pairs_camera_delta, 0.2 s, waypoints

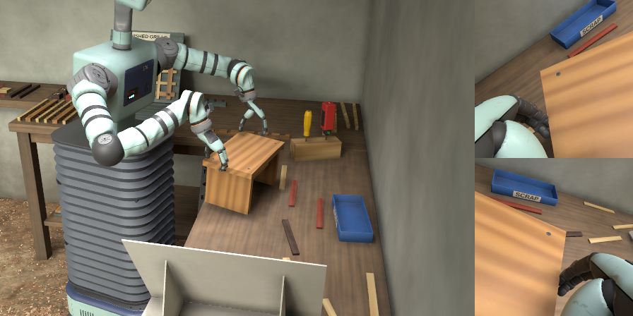R -69 9 1715, -5 72 69, 70 52 -49, 60, tips 13 6 105, 12 82 104, 3 74 105. L 45 -91 1939, -36 91 21, -93 -36 -5, 60, tips 13 -5 105, 12 -83 104, 3 -74 105. Base. Camera 893, 2 -91 -41

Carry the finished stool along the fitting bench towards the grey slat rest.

R: position x=+1 y=-9 z=+5 rotation rx=+0.9 ry=-1.5 rz=-1.7 grip=-15 thumb thumb_x=+0 thumb_y=+1 thumb_z=+0 index index_x=+9 index_y=-11 index_z=+2 middle middle_x=+1 middle_y=-2 middle_z=+0 | L: position x=-6 y=-4 z=-8 rotation rx=-1.4 ry=+2.0 rz=+1.0 grip=-16 thumb thumb_x=+0 thumb_y=+0 thumb_z=+0 index index_x=+11 index_y=+25 index_z=+1 middle middle_x=+1 middle_y=+1 middle_z=+0 | base forward=+0 left=+0 turn_left=+0.0
